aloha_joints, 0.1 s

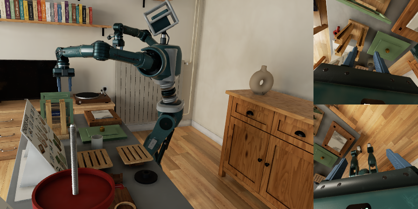R joints 123 36 -95 103 -61 98 -112, 397 -126 421, 0 0 -100, 0 -100 0, 110. L joints 110 52 -116 77 98 -94 -24, 502 409 261, -13 17 -98, -72 -69 -2, 46. Torso joints 441. Base. Camera -329 1637 593, 22 -94 -27, -97 -24 6
[1.917, 0.912, -2.031, 1.347, 1.706, -1.632, -0.426, 0.42, 2.143, 0.626, -1.653, 1.803, -1.060, 1.711, -1.947, 1.00, 0.441, 0.000, 0.000, 0.000]

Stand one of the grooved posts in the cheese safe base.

[1.880, 0.928, -2.060, 1.293, 1.669, -1.594, -0.598, 0.42, 2.143, 0.627, -1.653, 1.803, -1.060, 1.711, -1.947, 1.00, 0.441, 0.000, 0.000, 0.000]
